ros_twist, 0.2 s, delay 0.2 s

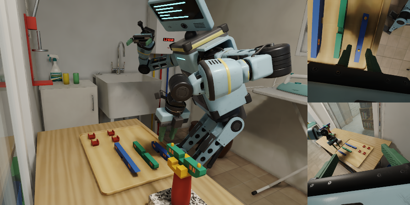R 421 -55 1193, 41 85 -33, 90 -44 -4, 110. L 347 506 859, 10 -29 -95, -95 -32 0, 36. Base. Camera 507 1177 1179, -15 -95 -27, -99 15 4

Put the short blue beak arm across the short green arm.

right_twist: {linear: {x: 0.000, y: 0.000, z: 0.000}, angular: {x: 0.00, y: 0.00, z: 0.00}}
right_gripper: {position: 0.110}
left_twist: {linear: {x: -0.003, y: -0.018, z: -0.027}, angular: {x: -0.02, y: -0.03, z: 0.00}}
left_gripper: {position: 0.036}
cmd_vel: {linear: {x: 0.000, y: 0.000}, angular: {z: 0.00}}
